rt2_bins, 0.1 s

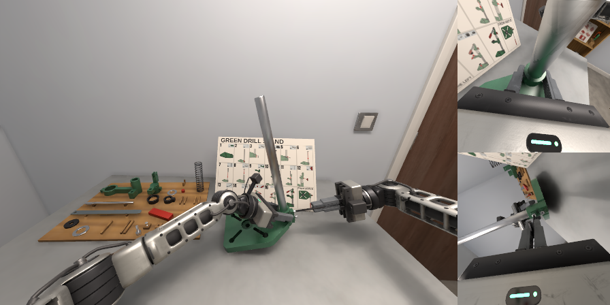R 493 -313 120, 13 95 -27, -20 -24 -95, 4. L 502 -215 95, 15 -91 -39, -97 -20 9, 38. Base. Head -5 21. Camera 134 -8 448, 93 -8 -36, -8 -100 0

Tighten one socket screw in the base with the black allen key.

0 128 128 128 132 167 117 254 128 128 128 128 128 128 253 128 128 128 128 128
